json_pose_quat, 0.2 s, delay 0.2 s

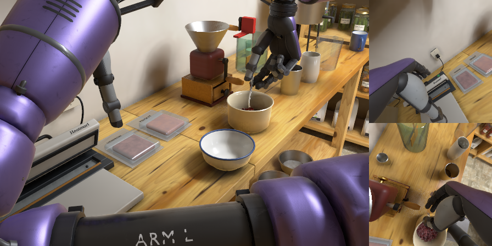R 636 -301 127, 20 64 -74, -19 -72 -67, 31, tips 26 53 217, 41 110 219, 11 110 219, -17 70 115, -37 68 104. L 736 333 248, 0 0 -100, -100 0 0, 168, tips 26 19 216, 37 -182 218, 7 -183 219, -22 -184 213, -49 -181 180. Camera 86 727 613, 57 -65 -50, -77 -64 -3
{"right": {"position": [0.636, -0.301, 0.127], "rotation": [0.353, -0.925, 0.125, -0.062], "gripper": 0.031, "thumb": [0.026, 0.053, 0.217], "index": [0.041, 0.110, 0.219], "middle": [0.011, 0.110, 0.219], "ring": [-0.017, 0.070, 0.115], "little": [-0.037, 0.068, 0.104]}, "left": {"position": [0.736, 0.333, 0.248], "rotation": [0.001, -0.708, 0.706, 0.002], "gripper": 0.168, "thumb": [0.026, 0.019, 0.216], "index": [0.037, -0.182, 0.218], "middle": [0.007, -0.183, 0.219], "ring": [-0.022, -0.184, 0.213], "little": [-0.049, -0.181, 0.180]}}

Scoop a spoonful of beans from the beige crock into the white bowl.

{"right": {"gripper": 0.018, "thumb": [0.026, 0.059, 0.217], "index": [0.041, 0.104, 0.219], "middle": [0.011, 0.102, 0.219], "ring": [-0.017, 0.070, 0.116], "little": [-0.036, 0.069, 0.104]}, "left": {"rotation": [0.001, -0.708, 0.706, 0.001]}}
